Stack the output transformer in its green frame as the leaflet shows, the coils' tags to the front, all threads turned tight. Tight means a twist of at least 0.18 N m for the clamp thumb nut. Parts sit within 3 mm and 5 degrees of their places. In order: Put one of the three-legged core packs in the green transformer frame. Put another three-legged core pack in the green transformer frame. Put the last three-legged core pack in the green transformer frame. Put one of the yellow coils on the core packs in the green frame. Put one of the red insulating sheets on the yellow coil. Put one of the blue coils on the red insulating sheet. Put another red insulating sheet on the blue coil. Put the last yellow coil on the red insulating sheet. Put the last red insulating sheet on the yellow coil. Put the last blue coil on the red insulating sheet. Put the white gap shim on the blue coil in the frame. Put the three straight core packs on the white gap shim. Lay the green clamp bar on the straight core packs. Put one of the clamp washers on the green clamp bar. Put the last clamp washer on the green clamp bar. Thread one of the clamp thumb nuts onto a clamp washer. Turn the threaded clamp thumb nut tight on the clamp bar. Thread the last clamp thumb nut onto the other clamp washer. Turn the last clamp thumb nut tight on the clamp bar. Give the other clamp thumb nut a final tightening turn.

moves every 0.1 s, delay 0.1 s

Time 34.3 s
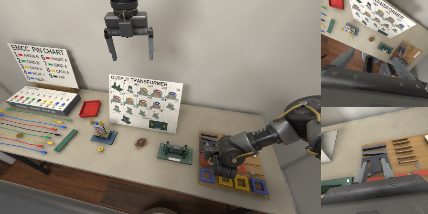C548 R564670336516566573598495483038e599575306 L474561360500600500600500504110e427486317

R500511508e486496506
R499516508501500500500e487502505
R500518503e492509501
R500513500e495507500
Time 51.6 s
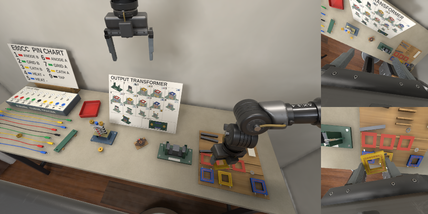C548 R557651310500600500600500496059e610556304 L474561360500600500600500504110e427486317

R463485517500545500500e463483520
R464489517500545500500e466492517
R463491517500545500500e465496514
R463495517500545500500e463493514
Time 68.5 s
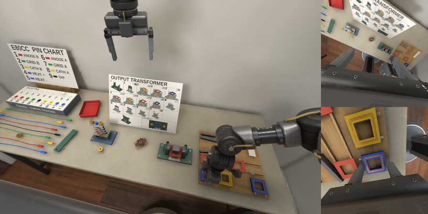C548 R553681302500600500480500402059e605580301 L474561360500600500600500504110e427486317

R488469509500472500500e490472514
R483466512500461500500e483467517
R480465515500453500500e480466517
R480465515500451500500e480466515
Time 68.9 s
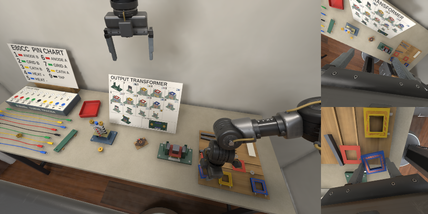C548 R548669305500600500519500402059e600568307 L474561360500600500600500504110e427486317

R480466515500450500500e481466513
R480467515500450500500e479465512
R480469515500451500500
R480472515500451500500
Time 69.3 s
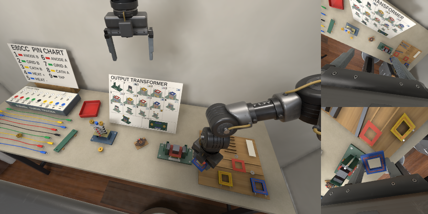C548 R541656311500600500576500435059e592555312 L474561360500600500600500504110e427486317

R480475515500451500500
R480479515500450500500
R480483515500450500500e478479505
R480488515500450500500e477480505
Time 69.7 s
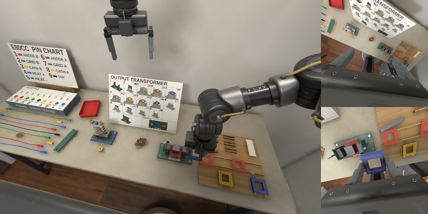C548 R533647317500600500600500494059e584546314 L474561360500600500600500504110e427486317

R480493515500451500500
R480498515500450501500
R481505515500450501500
R481511515501450501500
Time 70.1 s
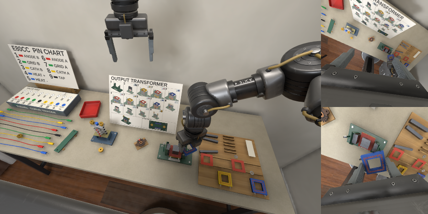C548 R525647323500600500582500557059e575544316 L474563360500600500600500504110e427487317

R481520515501452500500
R481528514501454500500
R486535510500465500500
R492535506500478500500
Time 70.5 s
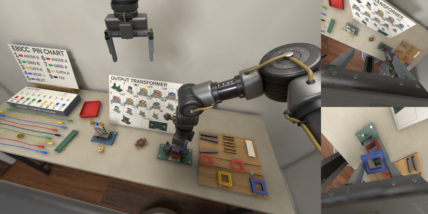C548 R518655328500600500534500594059e564549317 L474562360500600500600500504110e426487317

R497524503501490500500
hold
hold
hold
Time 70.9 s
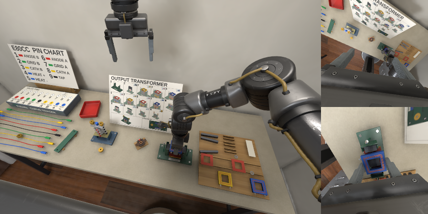C548 R517663330500600501521499598059e562554317 L474562360500600500600500504110e426487317

hold
R499501499
R500503499
R500504499
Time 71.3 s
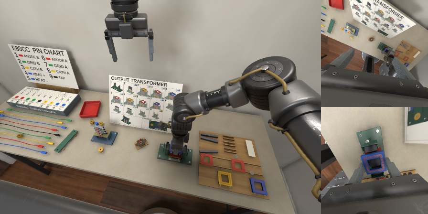C548 R517664329500600501521499598059e562554317 L474562360500600500600500504110e427487317

R500504500
R500503500
hold
hold
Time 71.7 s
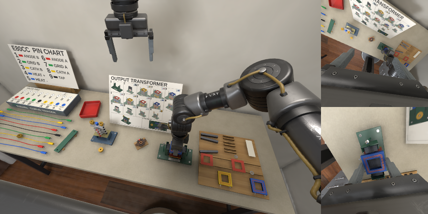C548 R517665329500600501521499598059e562555317 L474562360500600500600500504110e426487317

hold
R500508500e503511499
R500516500e505522498
R500522499e506531497
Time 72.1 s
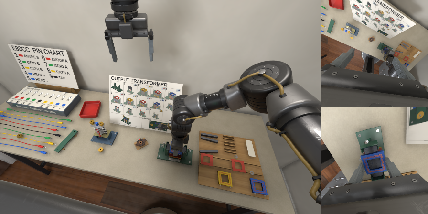C548 R517668330500600500521500598059e563560317 L474563360500600500600500504110e426487317

R500520500500499500510e504528497
R500513500500499500506e504518497
R500505500500500500500
hold
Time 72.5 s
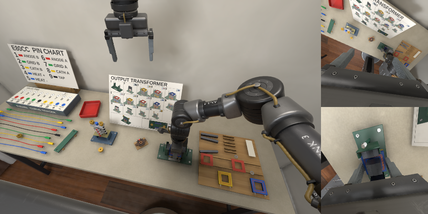C548 R517674329500600500520500598065e564567315 L474563360500600500600500504110e426487317

hold
hold
hold
R502489500500502500538
R505478500500504500500
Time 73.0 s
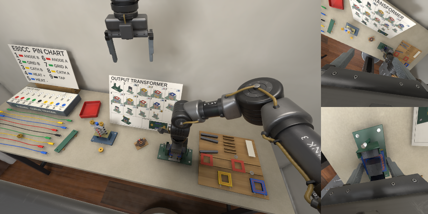C548 R517674329500600500521500598065e564567316 L474563360500600500600500504110e426487317

R512467500500510500500
R520464500500517500500
R531464502500527500500
R539468502499534500500
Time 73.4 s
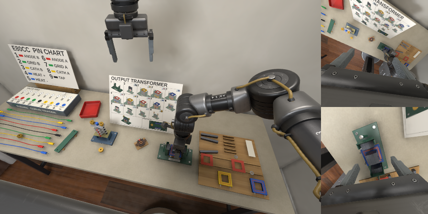C548 R522661330500600501536499593103e574558316 L474563360500600500600500504110e427487317

R545473502499539500500
R546480502500540500500
R547491502500541500500
R547501502500541500500e541503486
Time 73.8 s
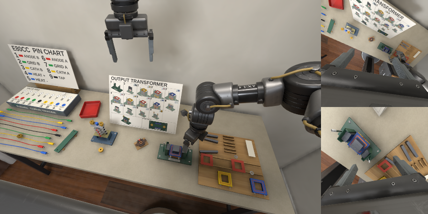C548 R539652330500600501577500563103e592554312 L474563360500600500600500504110e426487317

R545516502499539500500e535513486
R542527502499536500500e528520487
R535539501499531500500
R527544501500524500500
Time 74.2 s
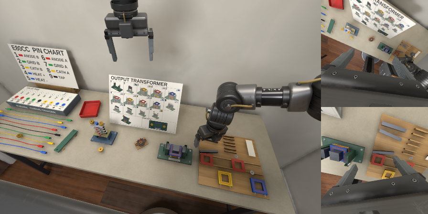C548 R556658331500600500598501517103e604560306 L474562360500600500600500504110e426487317

R516545500501515500500
R508538501501507499500
R503524500
hold
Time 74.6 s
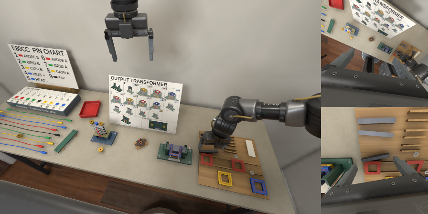C548 R562674331500600500600500499103e604571304 L474562360500600500600500504110e426487317

R500501500
R499500500500500500500
hold
hold
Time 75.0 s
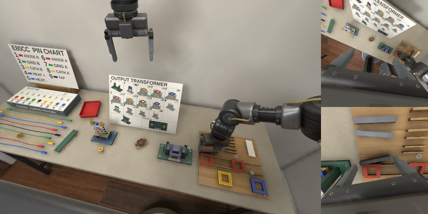C548 R562675332500600500600500499103e604572304 L474562360500600500600500504110e426487317

R500503499
R500507499
R500515499500501500500
R500519500
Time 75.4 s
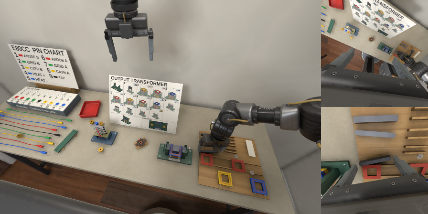C548 R562678331500600500600500499103e604574304 L474562360500600500600500504110e427487317

R500515500
hold
hold
R500499500500500500481
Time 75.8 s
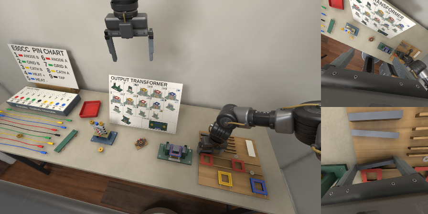C548 R562682331500600500600500498103e603576304 L474562360500600500600500504110e427487317

hold
hold
R500500500
hold
hold
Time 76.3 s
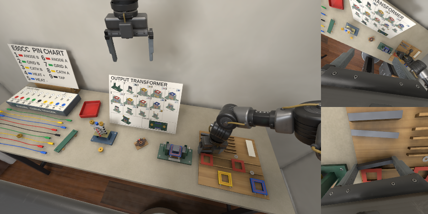C548 R562682331500600500600500498095e603576304 L474562360500600500600500504110e427487317

R500493500
R500486502500501500500
R503486512500508500500
R506491522500516500500
R508498528500521500500
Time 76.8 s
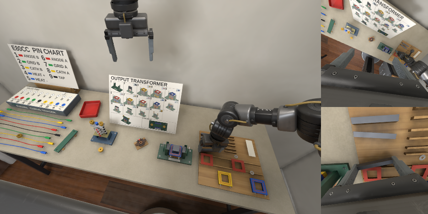C548 R562678334500600500600500492095e603574305 L474562360500600500600500504110e426487317

R507501528500520500500
R504503519500513500500
hold
hold
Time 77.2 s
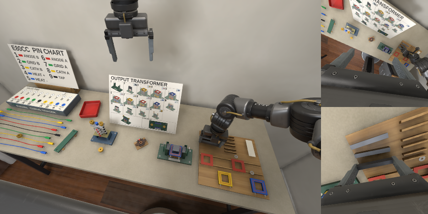C548 R565678343500600499595500470095e599576305 L474562360500600500600500504110e426487317

R500499499501500500500
hold
R500499500
hold
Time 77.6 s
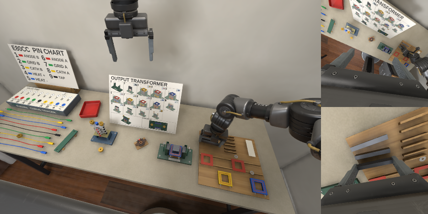C548 R565678343500600500595500470095e600576306 L474562360500600500600500504110e426487317

hold
R499501500
R499503500
R500508499
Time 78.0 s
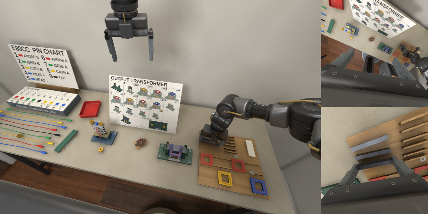C548 R565679343500600500595500470095e599576306 L474562360500600500600500504110e427487317

R500511500500501500510
R500508500500501500508
hold
R500500499
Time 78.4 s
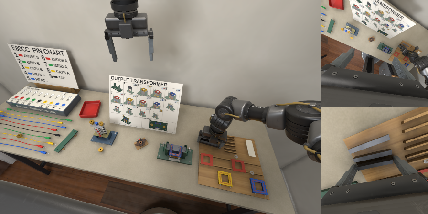C548 R565682343500600500595500469105e598578305 L474562360500600500600500504110e427487317

hold
hold
hold
hold
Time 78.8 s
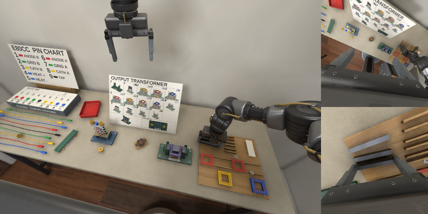C548 R565682343500600500595500469103e598578305 L474562360500600500600500504110e427487317

hold
R500500500
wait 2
R500490499
R499480498500503500500
R498476493500513500500e511484499
R495480487500525500462
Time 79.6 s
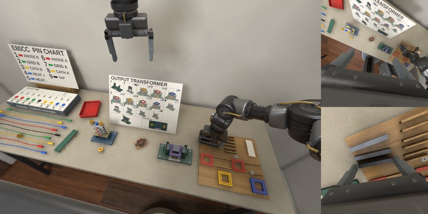C548 R564677342500600500594500466103e601574305 L474562360500600500600500504110e427487317

R494487481500535500500
R492493479500540500500
R493499477499543500500
R492502477499544500500
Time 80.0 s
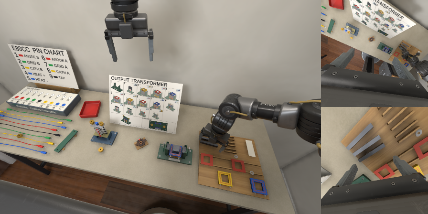C548 R562673336500600500569500428103e605576303 L474562360500600500600500504110e426487317

R492505476500545500500
R491506477500545500500e504510494
R491507477500544500500e502505497
R492506479499541500500e501506497
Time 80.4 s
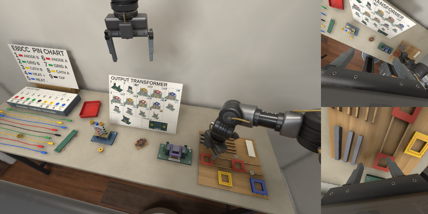C548 R559675327500600500518500402065e607581300 L474562360500600500600500504110e426487317

R494507483499531500500e502508496
R497506489500520500500e501508496
R499503495500510500500
R500501498
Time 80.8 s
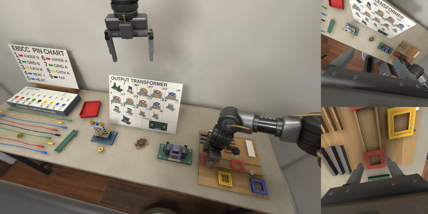C548 R557677321500600500480500402065e607584299 L474562360500600500600500504110e426487317

hold
hold
hold
R500503501500499500500
R500507501
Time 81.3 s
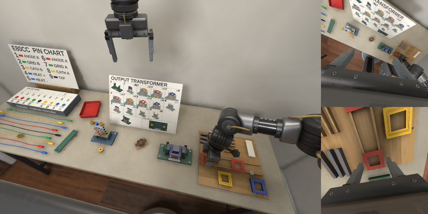C548 R557677321500600500479500402065e607584299 L474563360500600500600500504110e426487317

R500510500
R500510500
hold
R499503500
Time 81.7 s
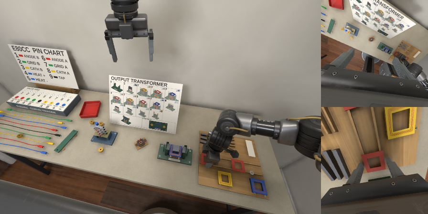C548 R557681321500600500479500402065e607586298 L474563360500600500600500504110e426487317

hold
R500500500500500500489
hold
hold
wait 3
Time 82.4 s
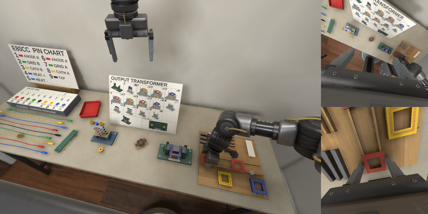C548 R557681321500600500479500402065e606586298 L474563360500600500600500504110e426487317

hold
hold
hold
R500500500500500500493
R500500500500500500504
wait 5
R498483500e501487505
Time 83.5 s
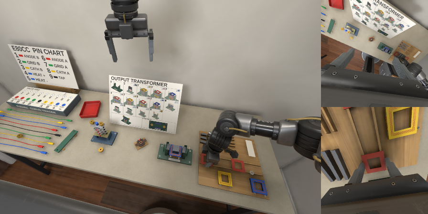C548 R557681321500600500479500402059e606586298 L474563360500600500600500504110e426487317

R494464501e500467513
R486448503e494448521
R477444504e483440525
R465446506e471447525
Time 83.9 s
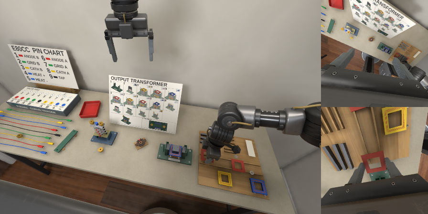C548 R552664322499600500479500402059e604570305 L474562360500600500600500504110e426487317

R457453509e460451524
R451467510e452465522
R449481511e450481518
R450497510e452499513
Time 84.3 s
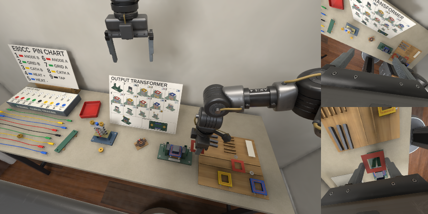C548 R535651326500600500479500402059e588556313 L474563360500600500600500504110e427487317

R453508510
R461520507
R470528505
R481530504
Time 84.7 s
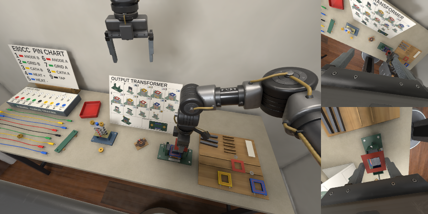C548 R519657329500600499479499402059e572562316 L474563360500600500600500504110e427487318

R490528502
R497518501
hold
hold
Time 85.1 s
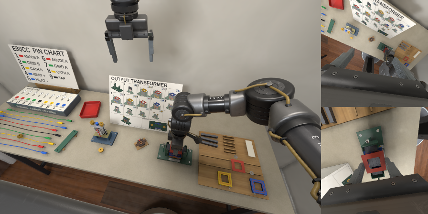C548 R517665329500600500479500402059e568567315 L474563360500600500600500504110e426487318

hold
hold
R500501500
R500502500
R500503500
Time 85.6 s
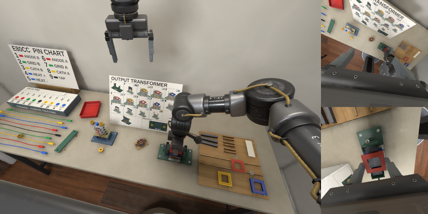C548 R517665330500600500479500402059e568568315 L474563360500600500600500504110e426487318

R500503500
R500503499
hold
R500500500
